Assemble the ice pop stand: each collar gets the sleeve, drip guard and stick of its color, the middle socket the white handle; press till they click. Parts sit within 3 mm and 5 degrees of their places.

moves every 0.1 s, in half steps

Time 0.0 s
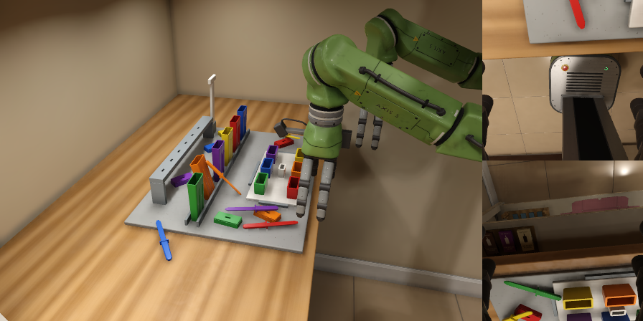C530 R581607476500600500468500405126t518426647i518574647m482574647r482426647e654565460 L536607407500600500532500595126t518574647i518426647m482426647r482574647e603564374

R502498500 L502498500
R502494500 L502492500
R502480500e500482500 L502480500e500482500
R502464500e500466500 L502466500e500468500
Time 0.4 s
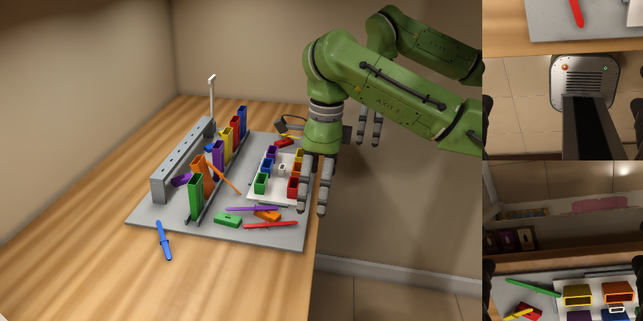C530 R581604476500600500468500405126t518426647i518574647m482574647r482426647e654563460 L536604407500600500532500595126t518574647i518426647m482426647r482574647e603562374

R502458500e500460500 L502458498e500460500
R504466499e502464500 L503464497e502464500
R502480500e502478500 L502480500e502478500
L502494500
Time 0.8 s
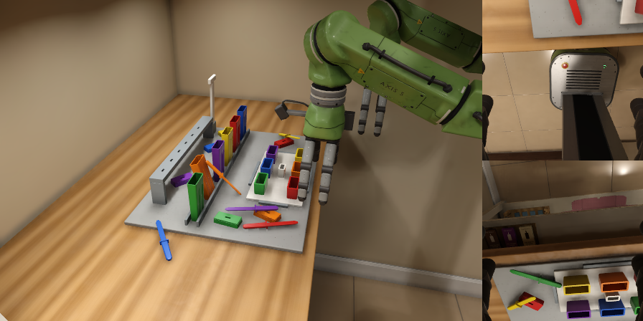C530 R581598476500600500468500405126t518426647i518574647m482574647r482426647e654556460 L537598407500600500532500595126t518574647i518426647m482426647r482574647e603555374

hold
hold
hold
hold
B504498501
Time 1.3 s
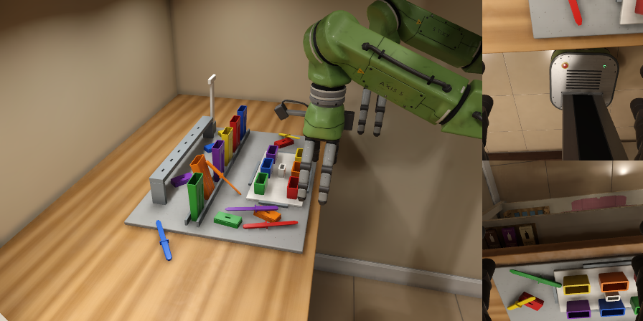C530 R581598476500600500468500405126t518426647i518574647m482574647r482426647e654556460 L536598407500600500532500595126t518574647i518426647m482426647r482574647e603555374

B513491504
B525483508
B536476512
B544471515
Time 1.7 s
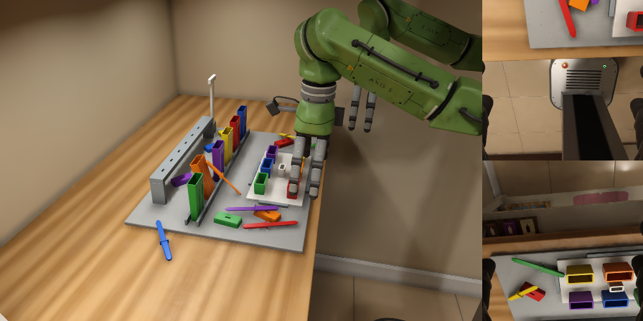C530 R574597482500600501470500404126t518426647i518574647m482574647r482426647e645556469 L531598412500600501530499595126t518574647i518426647m482426647r482574647e597555382

B549468516
B548469515
B544472514
B536477512
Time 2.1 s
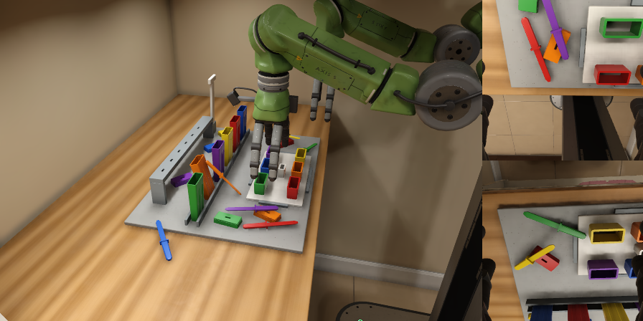C530 R553599500501600499475500403126t518426647i518574647m482574647r482426647e627556488 L513599429501600499526500597126t518574647i518426647m482426647r482574647e583555399

B525483509
B512491504
hold
hold
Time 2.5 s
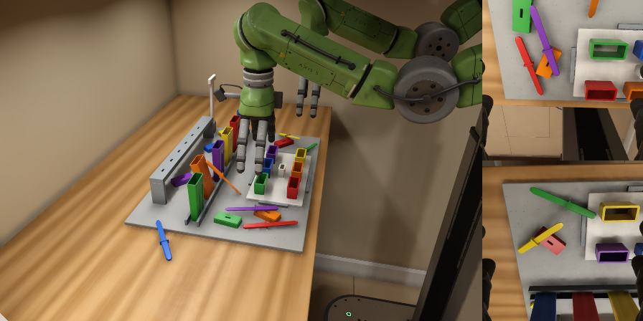C530 R547598505500600500476500403126t518426647i518574647m482574647r482426647e622556495 L508598432500600500524500597126t518574647i518426647m482426647r482574647e578555404

hold
hold
R495502503
hold
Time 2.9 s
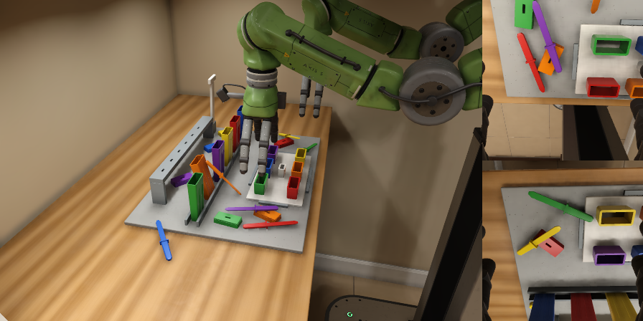C530 R548598503500600500476500403126t518426647i518574647m482574647r482426647e621556494 L509598431500600500524500597126t518574647i518426647m482426647r482574647e578555404

hold
hold
hold
R500498498500498500500 L501498494
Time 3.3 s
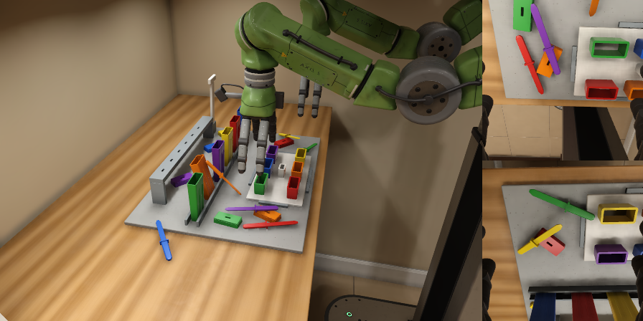C530 R547598504500600500476500403126t518426647i518574647m482574647r482426647e621556494 L508598432500600500524500597126t518574647i518426647m482426647r482574647e578555405

R476496501500490500500t500506500i500494500m500494500r500506500e470504504 L486498481
R450496505500478500500t500512500i500489500m500489500r500511500e444512508 L466498466e492496500
R428500507500456500500t500511500i500489500m500489500r500511500e428510509 L448504450
R416506508500434500500t500509499i500489499m500489499r500511499 L436512438
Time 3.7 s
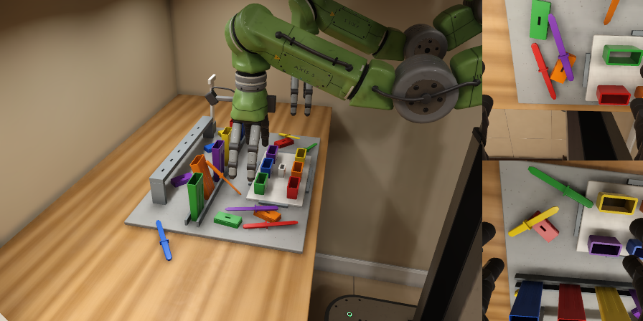C530 R538598505501600500495500400111t518437647i518564647m482564647r482436647e610557496 L502598425500600500524500597126t518574647i518426647m482426647r482574647e574554404

R416508508500424502500t500506500i500489500m500489500r500511500 L432514431
R422506507500422502500t500505500i500489500m500489500r500511500 L436514430
R428506505500422502500t500506500i500488500m500488500r500512500 L443514435
R430506507500422502500t500507500i500489500m500489500r500511500 L449512442
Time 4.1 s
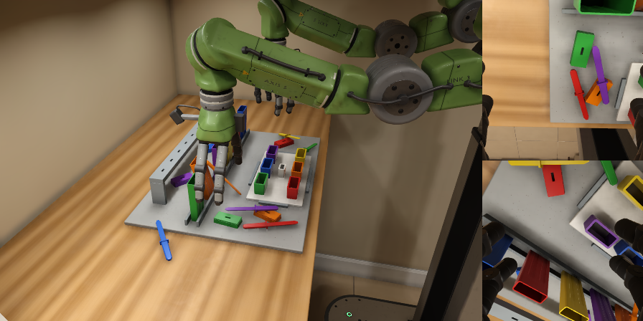C530 R520600506501600500550499413090t518444647i518550647m482550647r482450647e594555498 L487602410501600500524499597126t518574647i518426647m482426647r482574647e562554402

R430508507498424502500t500508500i500489500m500489500r500511500 L459508454
R426508508499424504500t500508500i500488500m500488500r500512500 L471506467
R424510508501428504500t500508500i500488500m500488500r500512500 L484502483
R428512507500436502500t500509500i500489500m500489500r500511500
